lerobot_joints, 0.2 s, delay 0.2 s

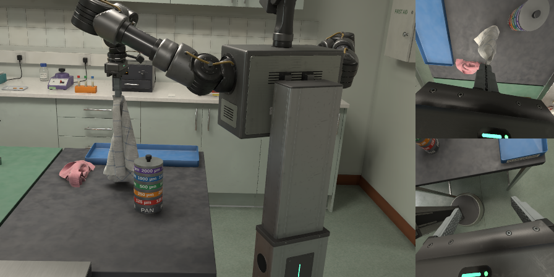R joints 103 43 -108 135 -48 -6 104, 413 -136 278, 11 48 -87, 96 -26 -3, 110. L joints 141 57 -133 111 -81 23 17, 449 446 391, 4 -2 -100, -87 49 -4, 2. Torso joints 897. Base. Camera -1166 774 743, 87 -38 -30, -39 -92 5
{"right_j1.pos": 103.3, "right_j2.pos": 43.4, "right_j3.pos": -108.3, "right_j4.pos": 135.0, "right_j5.pos": -48.2, "right_j6.pos": -5.7, "right_j7.pos": 104.4, "right_grip.pos": 100, "left_j1.pos": 141.1, "left_j2.pos": 57.3, "left_j3.pos": -133.3, "left_j4.pos": 111.3, "left_j5.pos": -80.6, "left_j6.pos": 23.5, "left_j7.pos": 16.7, "left_grip.pos": 2, "t1.pos": 896.9, "forward.pos": 0.0, "left.pos": 0.0, "turn_left.pos": 0.0}

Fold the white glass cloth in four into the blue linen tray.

{"right_j1.pos": 92.6, "right_j2.pos": 40.6, "right_j3.pos": -104.4, "right_j4.pos": 132.9, "right_j5.pos": -35.5, "right_j6.pos": -14.6, "right_j7.pos": 98.3, "right_grip.pos": 100, "left_j1.pos": 141.1, "left_j2.pos": 44.5, "left_j3.pos": -129.7, "left_j4.pos": 113.2, "left_j5.pos": -74.7, "left_j6.pos": 30.7, "left_j7.pos": 33.1, "left_grip.pos": 0, "t1.pos": 895.7, "forward.pos": 0.0, "left.pos": 0.0, "turn_left.pos": 0.0}
